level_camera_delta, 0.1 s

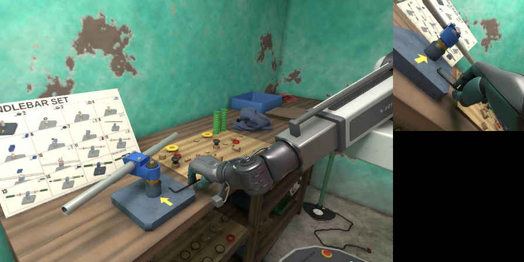R 1 397 597, -25 85 47, -67 -50 55, 0, tips 16 41 122, 23 57 122, 6 54 123, -8 29 69, -17 30 61. Base. Camera 433, 1 36 93, 100 -2 0

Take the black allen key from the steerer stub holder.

R501491500t501510496i500497499m500495498r500500496l501500498
